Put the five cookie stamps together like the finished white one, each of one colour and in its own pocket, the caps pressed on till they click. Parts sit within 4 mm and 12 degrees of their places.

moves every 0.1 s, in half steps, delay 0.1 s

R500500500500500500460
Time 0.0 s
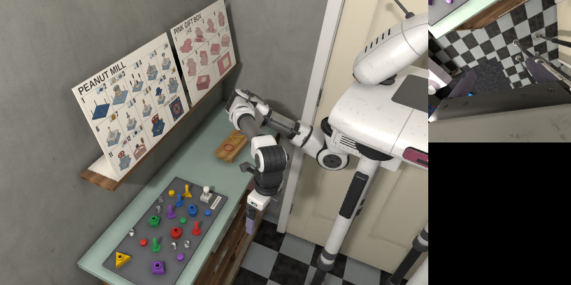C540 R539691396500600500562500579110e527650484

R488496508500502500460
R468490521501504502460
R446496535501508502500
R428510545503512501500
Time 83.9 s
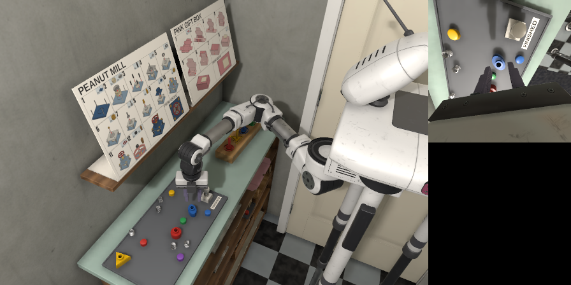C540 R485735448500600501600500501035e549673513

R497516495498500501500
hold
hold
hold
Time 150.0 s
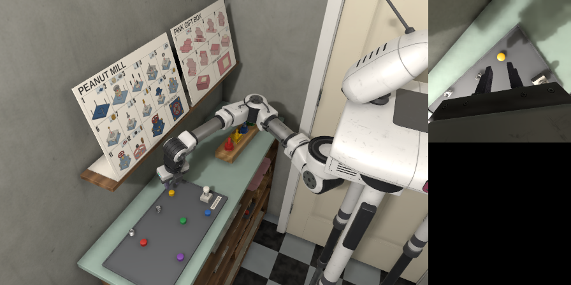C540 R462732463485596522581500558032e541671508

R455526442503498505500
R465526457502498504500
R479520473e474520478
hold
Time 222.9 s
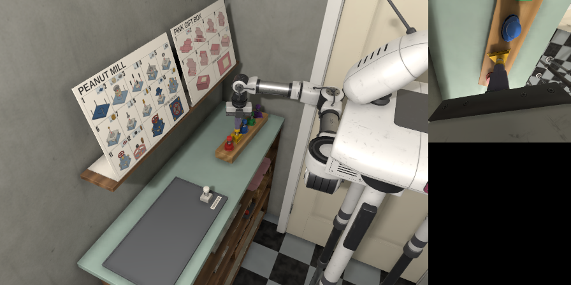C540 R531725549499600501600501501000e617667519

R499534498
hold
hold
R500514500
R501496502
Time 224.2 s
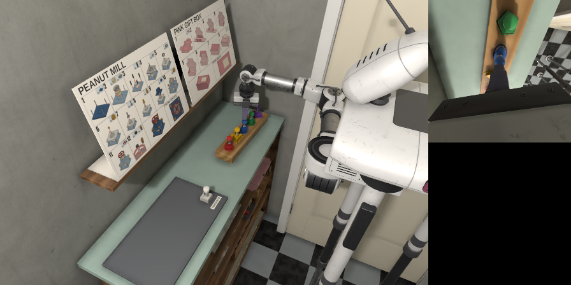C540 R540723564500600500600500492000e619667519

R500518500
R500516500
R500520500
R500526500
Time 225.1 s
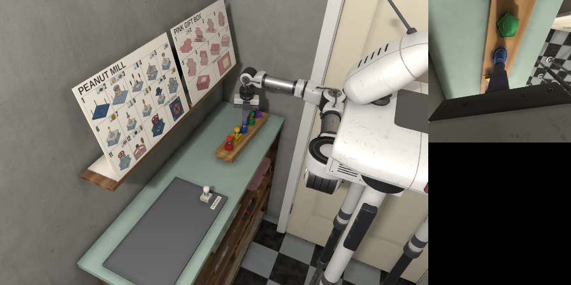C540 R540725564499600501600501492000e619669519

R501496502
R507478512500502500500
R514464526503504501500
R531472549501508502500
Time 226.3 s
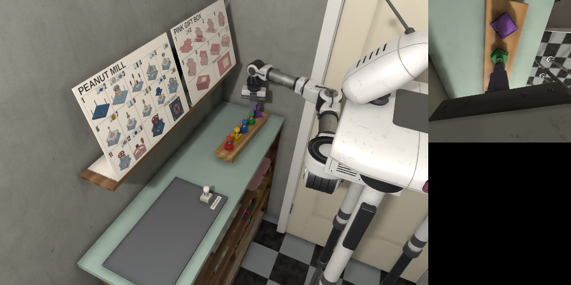C540 R550725581499600500599501484000e617670520

R499524498
R500530500
R500534500
R500534500
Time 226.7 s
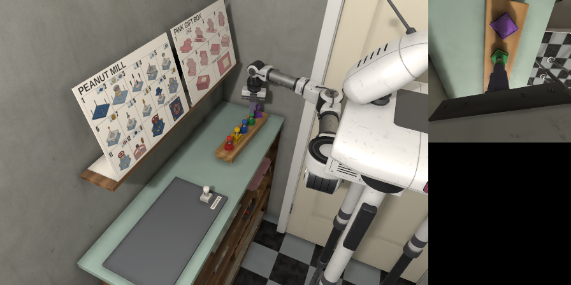C540 R550725581499600500599501484000e617670520

hold
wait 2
R500514500
R501496502
R506478511500500500500
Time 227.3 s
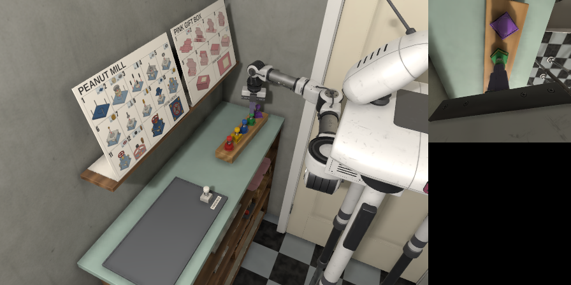C540 R550725581499600500599501484000e617670520

R513466525
R528472548
R539492568
R537512564
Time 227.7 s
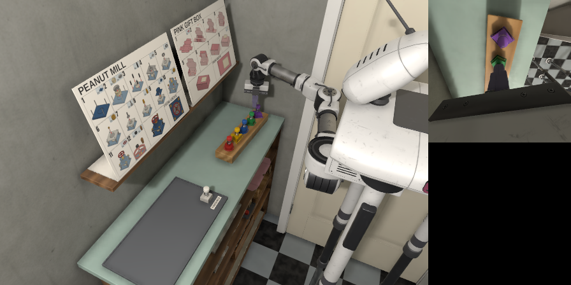C540 R555720589499600500599501484000e615668520

R527520547
R513520525
R505520509
R501518502
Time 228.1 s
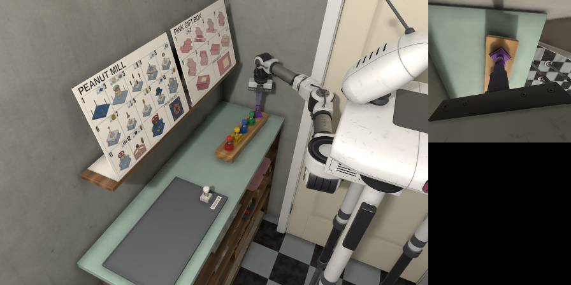C540 R559724597499600500599501484000e610671522

R500518500
R500518500
R500526500
R500530500
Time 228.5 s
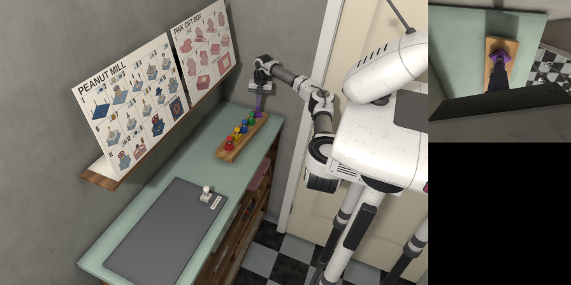C540 R560725598499600501599501484000e610672522

R500534500497500499500
hold
hold
R500514500
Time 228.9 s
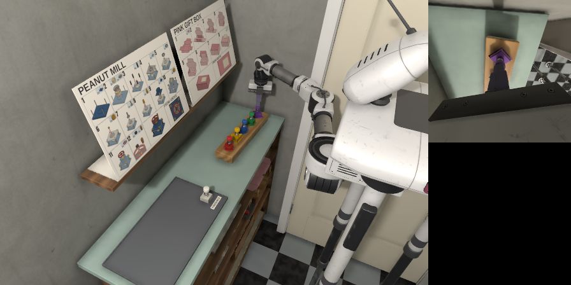C540 R560725598499600501599501484000e610672522

R499496498
R501476493500500500500
R503456485504500503540
R507438471503500501540
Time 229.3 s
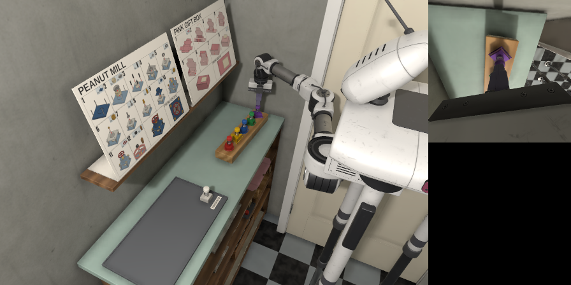C540 R560722597499600501599501484000e610671522

R510430460500500500540
R513430457498500501540
R514438458500500500540
R511458462500500500540
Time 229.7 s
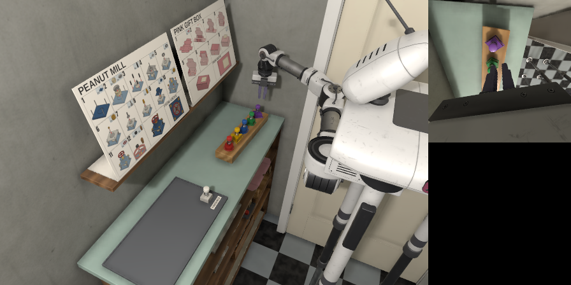C540 R562707588498600501599502484019e618663518

R508476468498500501540
R507490483498500501540
R502496495500500500540
R500500500500500500540
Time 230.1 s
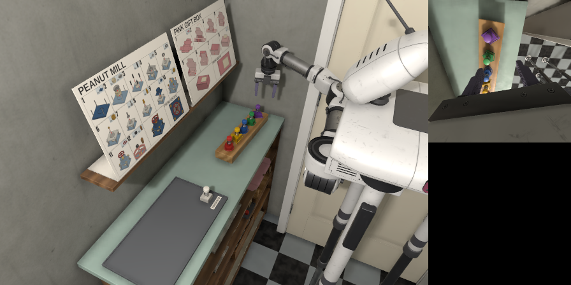C540 R564702583498600502599502484076e624659515

hold
hold
hold
hold
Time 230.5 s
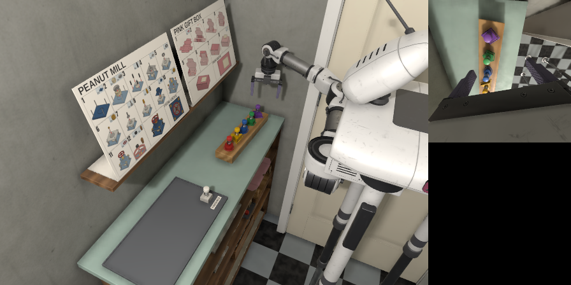C540 R564702583498600502599502484109e624659515

hold
hold
hold
hold
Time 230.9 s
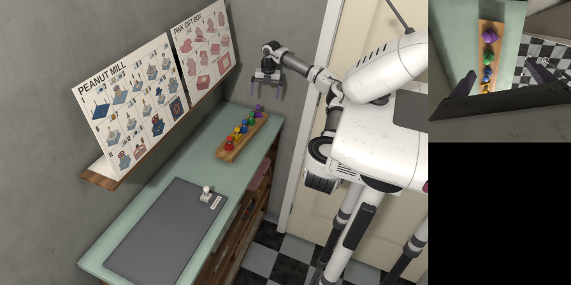C540 R564703583498600502599502484109e624659515

hold
hold
hold
hold
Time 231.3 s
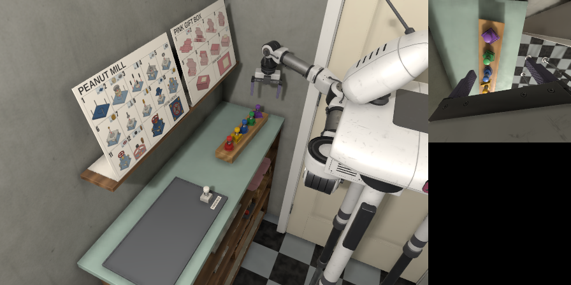C540 R564703583498600502599502484109e624659515

done
